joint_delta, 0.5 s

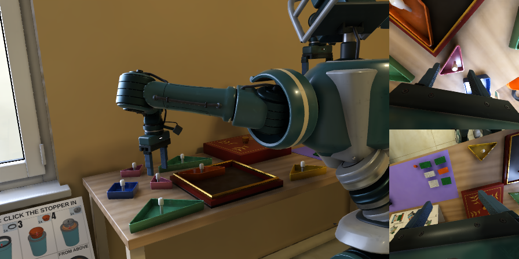R joints -16 134 36 102 -46 93 -146, 382 -291 321, 0 0 -100, 0 100 0, 110. L joints 111 57 -122 92 -79 75 -119, 486 345 66, 0 -1 -100, -51 86 -1, 67. Torso joints 266. Base. Camera -519 725 404, 87 -46 -20, -48 -88 -6

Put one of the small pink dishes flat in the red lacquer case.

L469494496491489472498433 B500500500
